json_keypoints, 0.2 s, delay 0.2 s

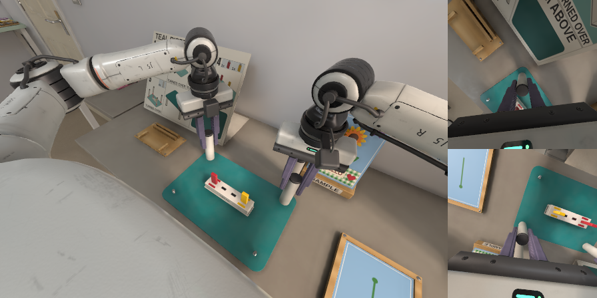R 423 56 76, 0 0 -100, -18 98 0, 27. L 424 315 75, 0 0 -100, 89 -45 0, 27. Base. Camera 134 47 461, 55 41 -73, 59 -81 0
{"right": {"points": [423.1, 56.2, 196.4, 427.2, 32.8, 76.4, 418.7, 79.2, 76.4]}, "left": {"points": [423.2, 315.4, 195.1, 444.6, 304.7, 75.2, 402.5, 326.1, 75.0]}, "base": [0.0, 0.0, 0.000]}

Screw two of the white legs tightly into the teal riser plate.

{"right": {"points": [423.2, 56.0, 196.4, 410.4, 39.0, 76.4, 435.6, 73.0, 76.4]}, "left": {"points": [423.9, 316.4, 195.0, 430.2, 295.7, 75.1, 418.1, 336.5, 75.0]}}
